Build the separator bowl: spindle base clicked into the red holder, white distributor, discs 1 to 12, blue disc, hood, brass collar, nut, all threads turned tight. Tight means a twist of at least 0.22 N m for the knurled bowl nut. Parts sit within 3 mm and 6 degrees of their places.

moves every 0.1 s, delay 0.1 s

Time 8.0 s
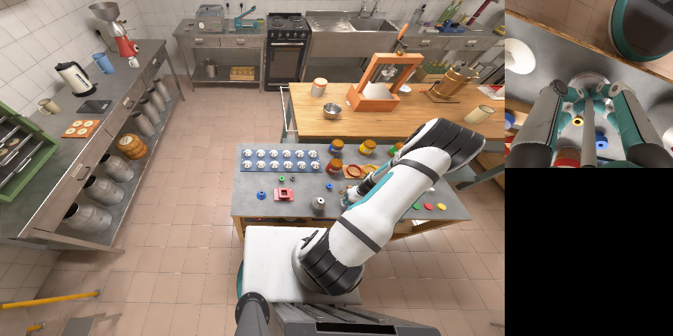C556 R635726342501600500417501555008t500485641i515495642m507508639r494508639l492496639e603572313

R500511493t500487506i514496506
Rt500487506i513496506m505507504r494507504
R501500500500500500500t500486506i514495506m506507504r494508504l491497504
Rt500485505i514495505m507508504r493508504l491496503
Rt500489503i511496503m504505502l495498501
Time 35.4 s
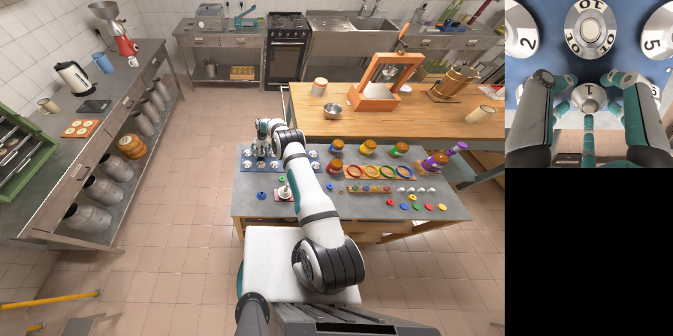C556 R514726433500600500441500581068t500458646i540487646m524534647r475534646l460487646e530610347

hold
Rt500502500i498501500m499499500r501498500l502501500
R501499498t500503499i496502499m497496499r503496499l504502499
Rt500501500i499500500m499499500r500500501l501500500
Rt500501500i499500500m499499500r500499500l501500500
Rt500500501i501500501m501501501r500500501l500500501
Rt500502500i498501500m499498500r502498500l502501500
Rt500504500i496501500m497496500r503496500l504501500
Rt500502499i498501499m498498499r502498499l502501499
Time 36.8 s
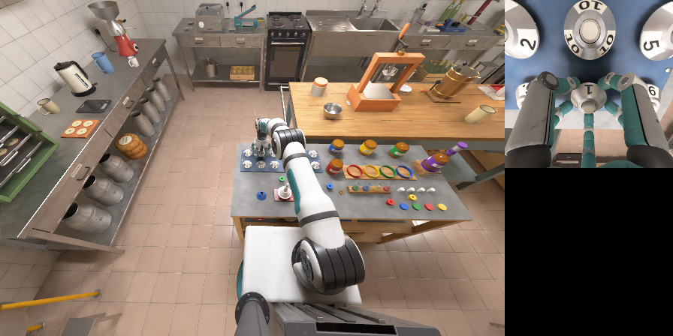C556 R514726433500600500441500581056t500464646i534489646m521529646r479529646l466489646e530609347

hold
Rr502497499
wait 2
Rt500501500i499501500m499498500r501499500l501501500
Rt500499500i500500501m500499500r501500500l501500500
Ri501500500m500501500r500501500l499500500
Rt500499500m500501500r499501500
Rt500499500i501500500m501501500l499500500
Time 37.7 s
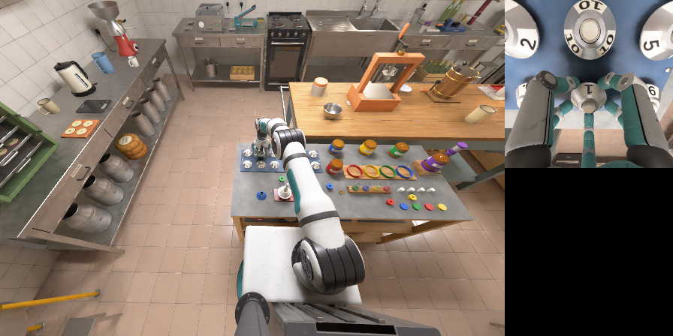C556 R514726433500600500441500581057t500463646i535489646m521529647r479530646l465489646e530609347

Ri501500500
R501500499
R501500499
R501500499t500502501i498500501m499499500r501498500l502501501
Rt500501500i498500500m498498499r502498499l501500500
Rt500502499i495501498m496495498r503495498l504501498
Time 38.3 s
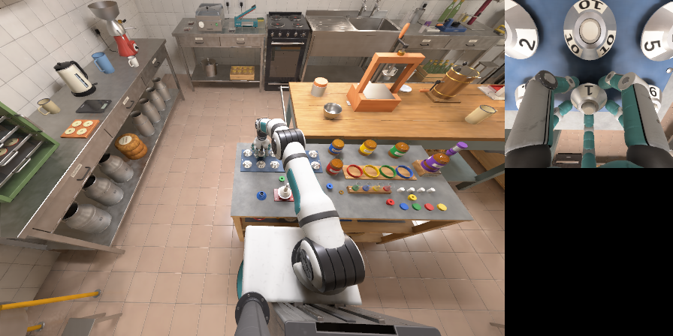C556 R514727433500600500441500581058t500462646i535489646m522530647r478530646l465489646e530610347

Rl504501498
R501495499i496501499
R501487499i497501499r503497499
R502475496m498497499
R504463491l503502499
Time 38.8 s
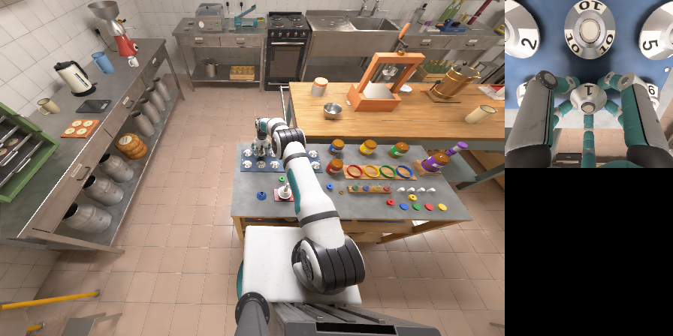C556 R514725433500600500441500581056t500463646i534489646m521528646r479529646l465488646e531608347

R508460481500498500500r502497499
R514469467500495500500
R519478458499494500500
R521481454499494500500
R521482452499494500500
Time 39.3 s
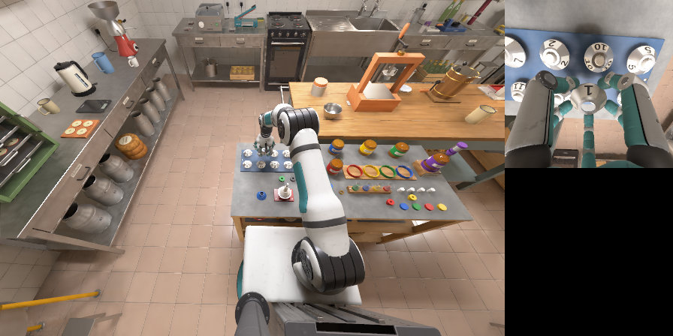C556 R519709421500600501437500578056t500463646i534489646m521528646r479529646l465488646e533583341

R521483451500493500500
R521483452500493500500
R521482452499493500500
R521482452499494500500
R520483452499494500500
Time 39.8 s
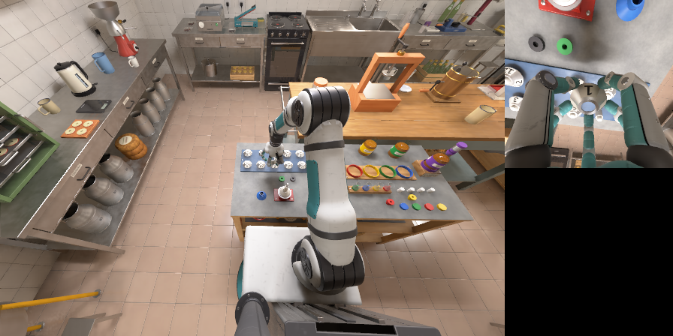C556 R530700396500600501428499569056t500463646i534489646m521528646r479529646l465488646e539560328

R521484452499494500500
R521486452499493500500
R521489452499493500500
R521494452499494499500
R518497459500495499500r502496499
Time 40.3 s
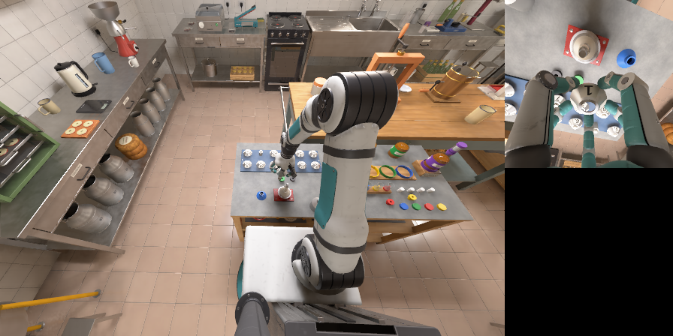C556 R540692371499600501420499560056t500463646i534489646m521528646r479529646l465488646e544545313

R513499470500496500500
R508499483
R504500492
hold
hold
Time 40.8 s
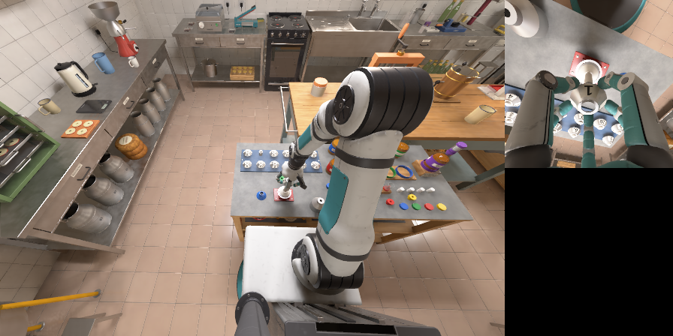C556 R546692358500600501417500555056t500463646i534489646m521528646r479528646l465488646e547541307

hold
R501505499
R501514499l504501500
R500525499
R500533499l504501499
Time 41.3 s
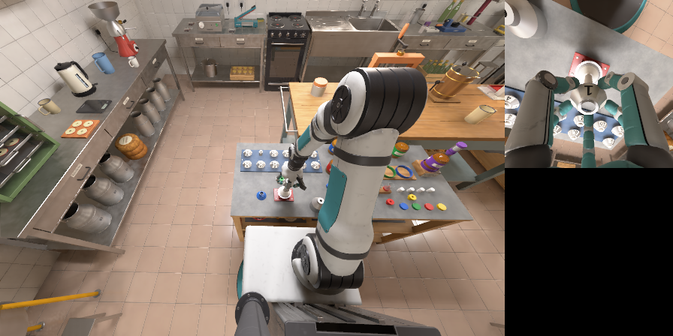C556 R546695358500600500417500555056t500463646i534489646m521528646r479528646l465488646e547543309

R501532499r502497499
R501528499
R501527499l503502499
R501529499m498498499
R501525499t500501500i499500500m499499500r501499500l501500500
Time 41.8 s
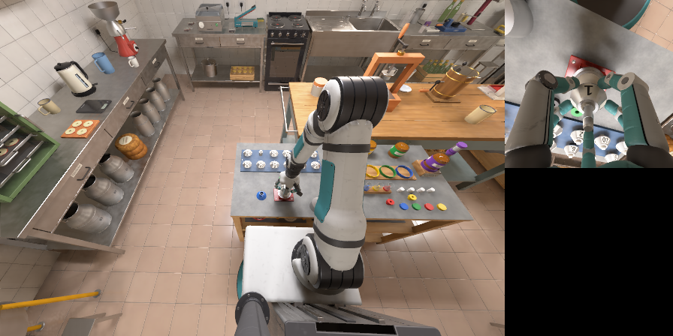C556 R546711358500600500417500555056t500463646i534489646m521528646r479528646l466488646e546553322

R501518499t500499500i501500500m500501500r500501500l500499500
R500509499m501501500l499500500
Rt500499500i501500500r499501500l499500500
Rt500499500i501500500m501501500r499501500l499500500
Rt500498500i503499500m502502500r498502500l497499500
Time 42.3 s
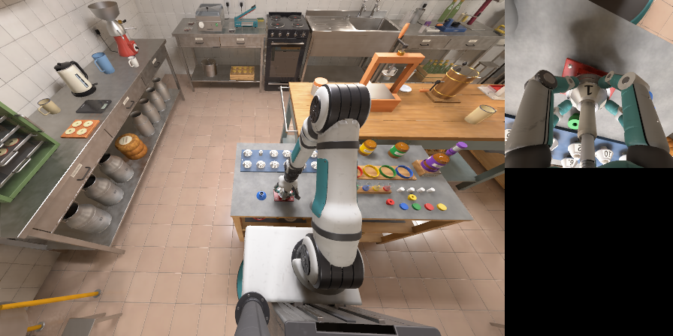C556 R546720357500600500417500555058t500462646i536488646m522529646r478530646l464488646e546560328

Rt500498500i503499500m502504500r498503500l497499500
R501498499t500498500i503499500r498503500l497500500
R501491499m501503500l498500500
R501483499r499502500
R501469499
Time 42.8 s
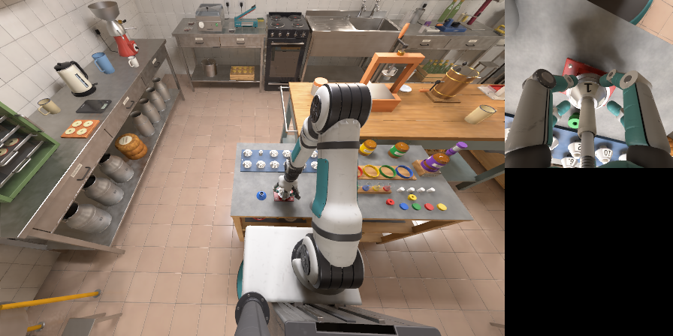C556 R546719357500600500417500555066t500459646i539487646m524533646r476533646l461487647e546558327

R501456499
R501449500
R500451505500499500500
R497466521499497500500
R493485539499495500500
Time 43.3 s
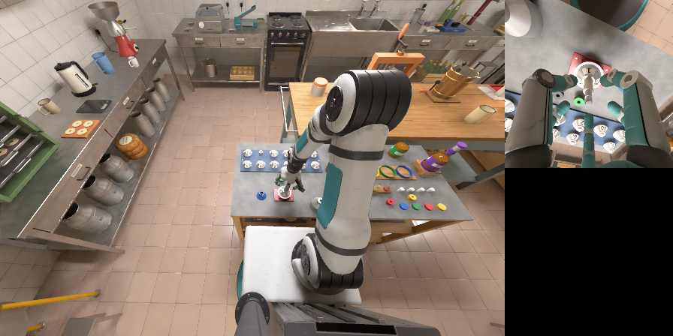C556 R546697358500600501416500555067t500459646i539487646m524534646r475534646l460487647e546544311

R491503549500494500500
R491514549500493500500
R491520547500493500500
R492524545501494500500
R492525543501494500500
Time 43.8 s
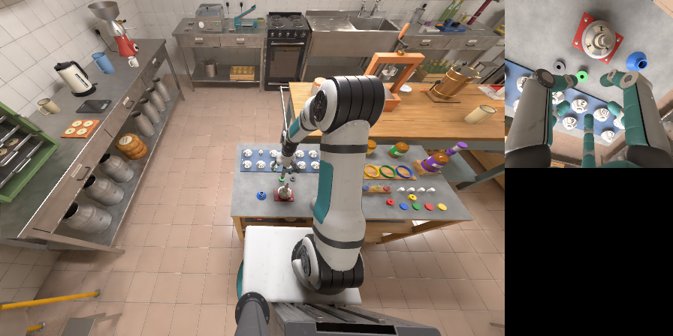C556 R541698382500600499411501545067t500459646i539487646m524534646r475534646l460487647e544553322

R492526543501493501500
R492527543501493501500
R493529539501494500500
R496533527501496500500
R498536515
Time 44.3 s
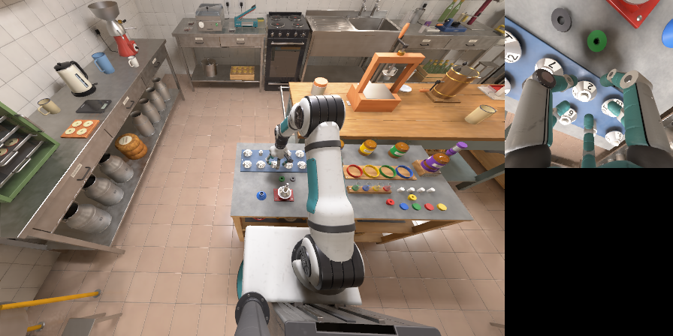C556 R536713405500600499406500535067t500459646i539487646m524534646r475534646l460487647e541574338

R500530505
R501520500
R501509499
hold
hold
